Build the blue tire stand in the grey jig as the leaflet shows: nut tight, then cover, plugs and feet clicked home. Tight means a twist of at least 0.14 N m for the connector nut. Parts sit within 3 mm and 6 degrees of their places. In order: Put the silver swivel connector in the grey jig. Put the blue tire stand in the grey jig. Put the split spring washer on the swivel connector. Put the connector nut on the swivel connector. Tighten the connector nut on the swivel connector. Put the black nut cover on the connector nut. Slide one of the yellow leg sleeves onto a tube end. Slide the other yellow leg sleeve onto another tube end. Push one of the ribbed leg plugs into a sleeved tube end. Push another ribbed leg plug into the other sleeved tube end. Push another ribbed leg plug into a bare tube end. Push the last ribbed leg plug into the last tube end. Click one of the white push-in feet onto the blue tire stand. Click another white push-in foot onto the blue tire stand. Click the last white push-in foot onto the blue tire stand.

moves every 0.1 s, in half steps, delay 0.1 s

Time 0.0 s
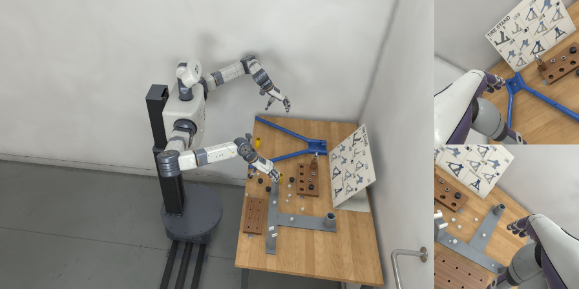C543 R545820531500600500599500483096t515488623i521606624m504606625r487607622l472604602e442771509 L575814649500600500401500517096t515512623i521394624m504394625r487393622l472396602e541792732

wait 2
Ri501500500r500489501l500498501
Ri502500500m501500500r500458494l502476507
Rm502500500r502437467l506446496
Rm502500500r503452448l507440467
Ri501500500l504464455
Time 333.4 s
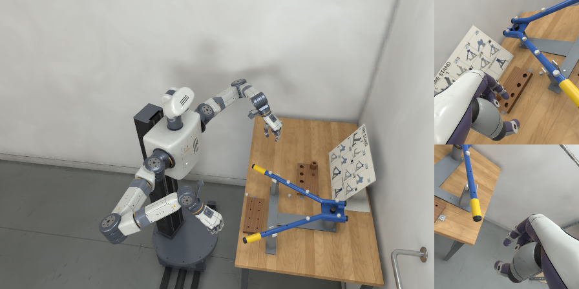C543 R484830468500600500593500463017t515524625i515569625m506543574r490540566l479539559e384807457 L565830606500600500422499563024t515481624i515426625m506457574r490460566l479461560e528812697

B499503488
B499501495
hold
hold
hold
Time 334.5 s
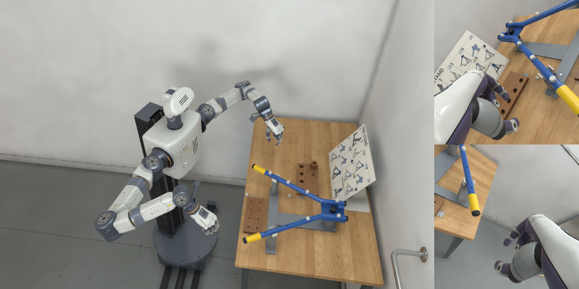C543 R481830468500600500592500461017t515524625i515569625m506543574r490540566l479539559e381807458 L567835600498600499425499566015t515474624i516432624m506457574r490460566l479461559e533816693

L541596432490514509500t500502501i500497501m500500501r500500501l500500501
L543598430490514509500i500496501r500500501
L545596431488516510500i499494502
L547596431489516511500
L549594428489514511500
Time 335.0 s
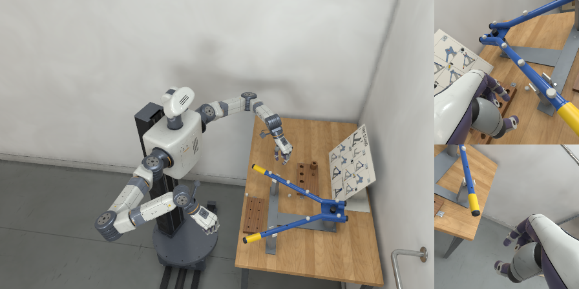C543 R481830468500600500592500461017t515524625i515569625m506543574r490540566l479539559e381807458 L578858584489599492433499575017t515475624i515430625m506456575r490460566l478461560e540831680

L550590424490514509500
L550588424490512509500
L547584429491510507500
L533580445493506504500
L519568464
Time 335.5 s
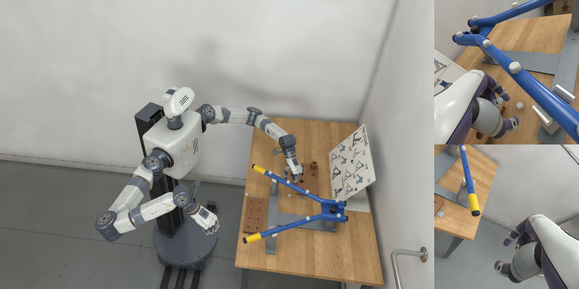C543 R481830468500600500592500461017t515524625i515569625m506543574r490540566l479539559e381807458 L589879566479597486442499581018t515476625i515430626m506456575r490460566l478461560e544845662

L508542483
L503516495
L500502500500500500500
hold
hold
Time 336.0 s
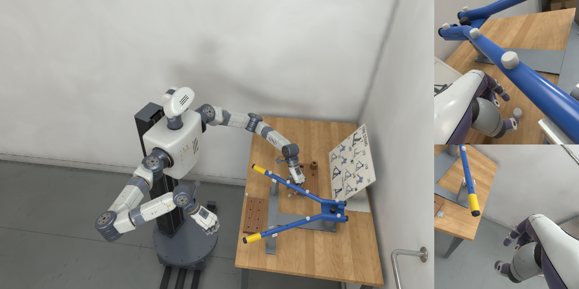C543 R481830468500600500592500461017t515524625i515569625m506543574r490540566l479539559e381807458 L590887563479597485442500582018t515476625i515430626m506456575r490460566l478461560e544847660

L499518498
L496536495
L495548495
L495544495e495510497
L498528499
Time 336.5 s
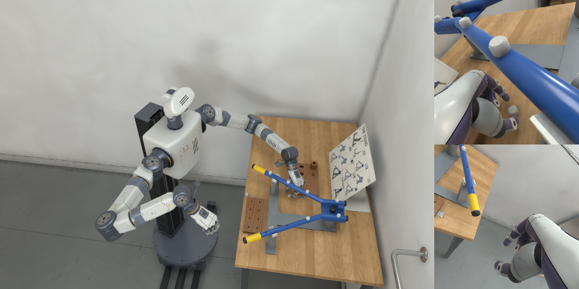C543 R481830468500600500592500461017t515524625i515569625m506543574r490540566l479539559e381807458 L589894562478596485442500582018t515476625i515430626m506456575r490460566l478461560e543850659

L498512501
hold
L500500500t500494500i500506500
hold
Lt500494500i500506500
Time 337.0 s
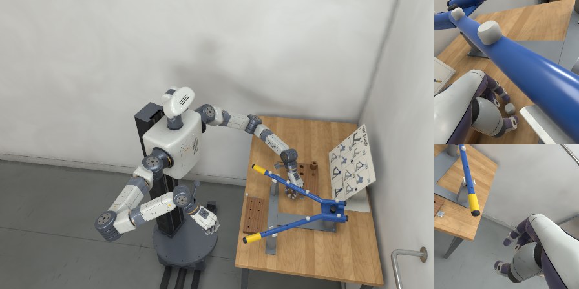C543 R481830468500600500592500461017t515524625i515569625m506543574r490540566l479539559e381807458 L589896562479597485442500582011t515472625i515434626m506456575r490460566l478461560e543850659

L500500500t499495500i500506500
Lt500495500i501506500
Lt500495500i501507500
Lt501496499i501505499m500500499r500500499l501500499
Lt501492497i501509497m500500497r500499498l501500498
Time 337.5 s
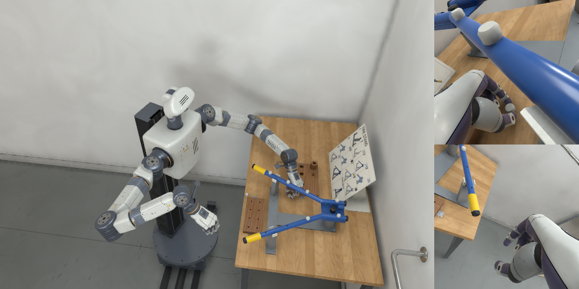C543 R481830468500600500592500461017t515524625i515569625m506543574r490540566l479539559e381807458 L589896562479597485442500582005t515468625i516439627m506456574r490460566l479461560e543850659

Lt501488496i502512495r500500497l501500497
Lm500500497r500500497
Lt501488496m500500497r500500497l500500497
Lm500500497r500500497
Lm500500497r500500497l500500498
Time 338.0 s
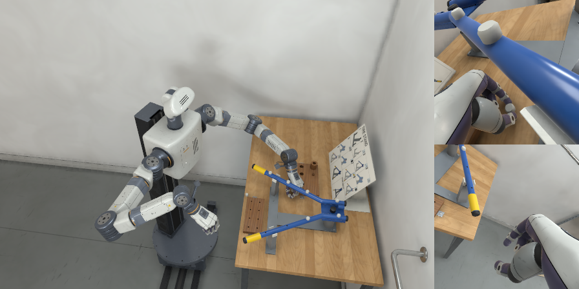C543 R481830468500600500592500461017t515524625i515569625m506543574r490540566l479539559e381807458 L589896562479597485442500582004t515467624i516440626m506456569r490460561l479460556e542850659

Lm500500497r500500497l501499498
hold
Lm500500497r500499497l500499498
L502486501
L507462502m500500497l500499498
L518432503498500501500
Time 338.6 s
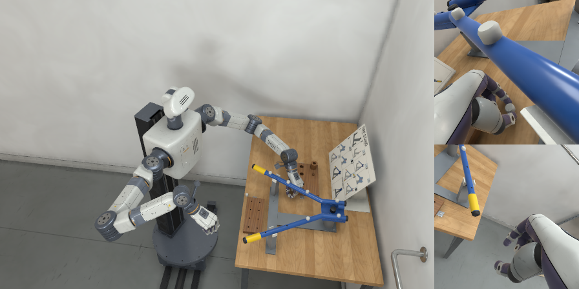C543 R481830468500600500592500461017t515524625i515569625m506543574r490540566l479539559e381807458 L590894562479597485442500582004t515467624i516440626m507456565r490459557l479459552e543849659

L528406505496498501500t502489497m500499498r500499499l500499499
L535388501495498504500
L536382494495500504500
L530384481495500504500r499498499
L523384469495500504500
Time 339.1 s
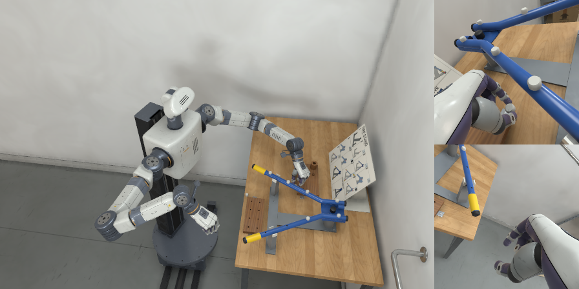C543 R481830468500600500592500461017t515524625i515569625m506543574r490540566l479539559e381807458 L597870562477596481442502581005t516468624i516440625m507455562r490458556l478458551e549840656

L507392450497502503500
L489406430497504503500
L470426413496504501500
L454448403498506501500e516478431
L445466397498506501500e511484428
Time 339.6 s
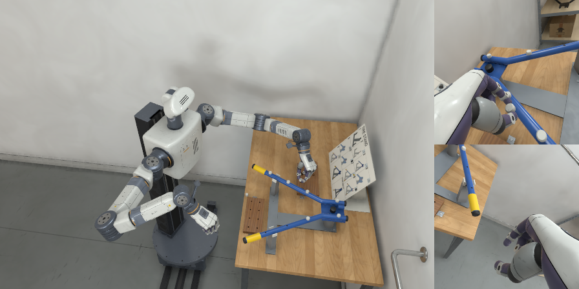C543 R481830468500600500592500461017t515524625i515569625m506543574r490540566l479539559e381807458 L595847547475594479443503582005t516468624i516440625m507455562r490457556l478458551e555833641

L438480395498508501500e505490428
L432490396498508499500
L430496397499510498500
L429500399499510498500
L426506398501510498500
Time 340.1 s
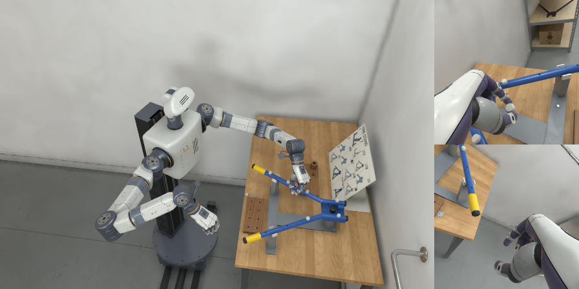C543 R481830468500600500592500461017t515524625i515569625m506543574r490540566l479539559e381807458 L579843521474594480449504586005t516468624i516440625m507455562r490457556l478458551e555831622

L425510400501510496500
L425510400503512495500
L421512402503512495500
L419514404503512495500
L420518412501510496500e471492425
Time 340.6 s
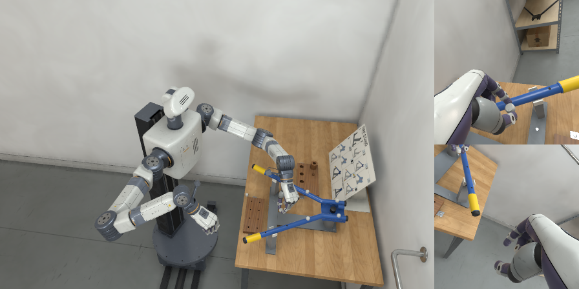C543 R481830468500600500592500461017t515524625i515569625m506543574r490540566l479539559e381807458 L561846497475596485458504591005t516468624i516440625m507455562r490457556l478458551e549830601

L423522424501510496500e470496438
L436532443501508496500e474504451
L458544468501506498500e480516474
L480542487
L493526498
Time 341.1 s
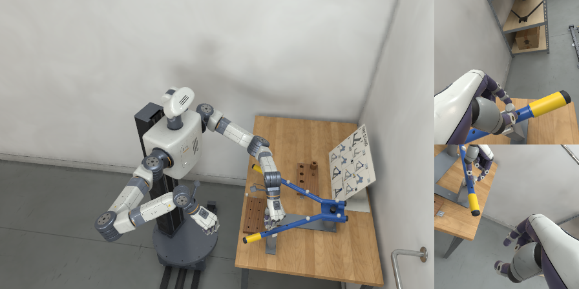C543 R481830468500600500592500461017t515524625i515569625m506543574r490540566l479539559e381807458 L546854483477597488465503594005t516468624i516440625m507455562r490457556l478458551e544832591

hold
hold
hold
L500510500499500498500
L502520499
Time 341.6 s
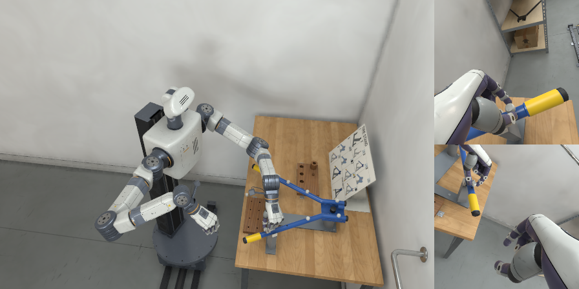C543 R481830468500600500592500461017t515524625i515569625m506543574r490540566l479539559e381807458 L546856483477596488465503594005t516468624i516440625m507455562r490457556l478458551e544833591

L502524499
L502520499
hold
Lt502488497i501510497
hold
